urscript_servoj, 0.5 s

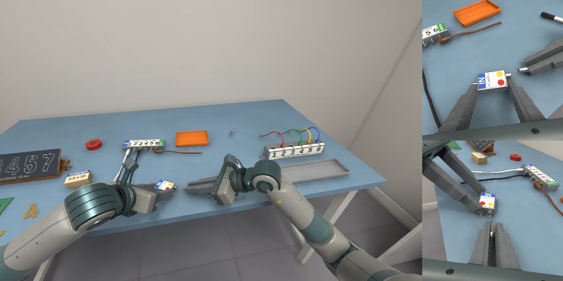R joints 23 30 -24 134 -126 73 -2, 545 -59 20, 48 72 -51, 83 -55 0, 11. L joints 47 31 -53 137 33 -91 -136, 558 40 24, 61 -41 -68, -55 -83 1, 59. Torso joints 582. Camera 139 -22 504, 79 -21 -58, -25 -97 0
servoj([0.3980, 0.5190, -0.4121, 2.3321, -2.2046, 1.2731, -0.0348]) # right
rq_move(233) # right
servoj([0.8132, 0.5333, -0.9330, 2.3993, 0.5721, -1.5799, -2.3738]) # left
rq_move(138) # left
set_torso([0.582])

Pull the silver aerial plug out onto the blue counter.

servoj([0.3951, 0.5239, -0.4088, 2.3143, -2.1975, 1.2585, -0.0523]) # right
rq_move(254) # right
servoj([0.8112, 0.5344, -0.9337, 2.4010, 0.5676, -1.5773, -2.3743]) # left
rq_move(157) # left
